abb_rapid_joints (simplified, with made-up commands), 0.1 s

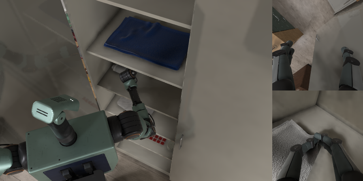R joints 13 17 98 -16 -57 100, 657 -428 373, 77 -44 -47, -26 -88 39, 0, tips 0 -7 146, 12 -1 145, -12 8 148. L joints 15 128 136 -52 75 -54, 314 326 594, 0 0 -100, 0 -100 0, 126, tips 0 75 145, 12 -74 147, -12 -74 147. Torso joints 940. Camera -436 -177 1691, 55 -11 -83, -29 -96 -6
T_ROB_R: MoveAbsJ [13.3,16.7,97.6,-16.4,-57.5,99.6], v10, fine, tool0;
T_ROB_R: g_MoveTo 0.0;
T_ROB_R: Set_thumb [0.0,-6.5,146.1];
T_ROB_R: Set_index [11.5,-0.9,145.2];
T_ROB_R: Set_middle [-11.5,7.8,148.5];
T_ROB_L: MoveAbsJ [15.2,128.2,136.4,-51.5,75.4,-54.0], v10, fine, tool0;
T_ROB_L: g_MoveTo 126.1;
T_ROB_L: Set_thumb [0.0,75.1,145.4];
T_ROB_L: Set_index [11.5,-74.1,146.5];
T_ROB_L: Set_middle [-11.5,-74.1,146.5];
Set_torso [940.1];

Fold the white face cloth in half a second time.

T_ROB_R: MoveAbsJ [13.5,17.4,96.1,-14.6,-57.7,99.4], v100, fine, tool0;
T_ROB_R: Set_thumb [0.0,12.5,136.0];
T_ROB_R: Set_index [11.5,-9.5,140.3];
T_ROB_R: Set_middle [-11.5,-10.2,139.9];
